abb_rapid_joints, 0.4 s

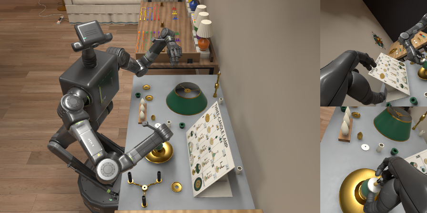R joints 62 33 -70 100 91 -72 -22, 370 -35 101, -29 -7 -95, 6 99 -9, 26, tips 17 18 107, 17 76 108, 6 44 69, -10 41 60, -22 40 54. L joints 8 43 50 113 116 -96 -36, 328 370 340, 35 -54 -76, -42 64 -65, 63, tips 15 -8 125, 24 -85 126, 6 -86 125, -10 -41 66, -21 -39 59. Torso joints 259. Base. Camera 681 -864 1197, -24 69 -69, 94 33 0
T_ROB_R: MoveAbsJ [62.2,32.8,-70.5,100.4,91.1,-72.4,-21.6], vmax, fine, tool0;
T_ROB_R: g_MoveTo 26.4;
T_ROB_R: Set_thumb [16.8,18.5,107.0];
T_ROB_R: Set_index [16.8,75.6,108.2];
T_ROB_R: Set_middle [6.5,44.0,68.6];
T_ROB_R: Set_ring [-9.8,41.3,60.4];
T_ROB_R: Set_little [-21.8,39.8,54.4];
T_ROB_L: MoveAbsJ [8.2,42.8,49.5,112.7,116.1,-95.6,-36.3], vmax, fine, tool0;
T_ROB_L: g_MoveTo 62.9;
T_ROB_L: Set_thumb [15.0,-7.6,124.7];
T_ROB_L: Set_index [23.7,-85.5,125.5];
T_ROB_L: Set_middle [6.2,-85.6,125.5];
T_ROB_L: Set_ring [-9.8,-40.8,65.6];
T_ROB_L: Set_little [-20.9,-38.9,59.4];
Set_torso [259.5];
Set_base [0.0,0.0,0.0];

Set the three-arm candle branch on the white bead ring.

T_ROB_R: MoveAbsJ [63.9,33.0,-69.4,101.9,92.3,-74.0,-19.7], vmax, fine, tool0;
T_ROB_R: g_MoveTo 27.0;
T_ROB_R: Set_thumb [15.9,17.6,106.0];
T_ROB_R: Set_index [15.9,76.3,107.2];
T_ROB_R: Set_middle [6.5,43.9,73.3];
T_ROB_R: Set_ring [-9.9,40.8,65.3];
T_ROB_R: Set_little [-21.1,38.6,59.5];
T_ROB_L: g_MoveTo 62.6;
T_ROB_L: Set_index [23.7,-85.0,125.5];
T_ROB_L: Set_middle [6.2,-85.8,125.5];
T_ROB_L: Set_ring [-9.9,-40.8,65.3];
T_ROB_L: Set_little [-20.6,-39.0,59.5];
Set_base [0.1,0.0,0.0];
